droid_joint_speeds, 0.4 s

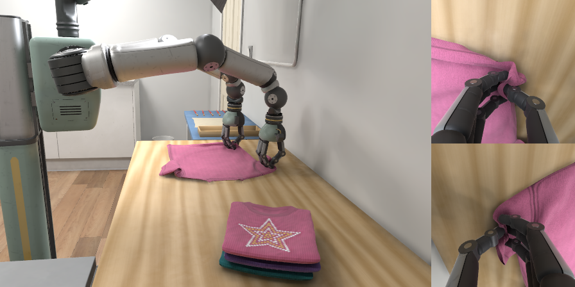R joints 103 12 -129 52 -68 33 -39, 688 -199 19, -1 1 -100, -99 16 1, 1, tips 0 -6 142, 23 2 143, 0 12 146, -23 3 144. L joints 105 -1 -129 58 -64 34 -37, 649 54 19, -2 1 -100, 99 -15 -2, 1, tips 0 7 145, 23 1 144, 0 -12 147, -23 5 144. Torso joints 621. Base. Camera 104 -1183 398, 34 90 -27, 94 -35 3

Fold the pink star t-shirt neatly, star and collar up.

[0.15, 0.21, 0.17, 0.43, 0.00, -0.30, 0.22, 1.00, 0.000, 0.000, 0.000, 0.000, 0.000, 0.000, 0.000, 0.000, 0.000, 0.000, 0.000, 0.000, 0.11, 0.21, 0.15, 0.41, 0.09, -0.33, 0.14, 1.00, 0.000, 0.000, 0.000, 0.000, 0.000, 0.000, 0.000, 0.000, 0.000, 0.000, 0.000, 0.000, 0.000, 0.000, 0.000, 0.000]
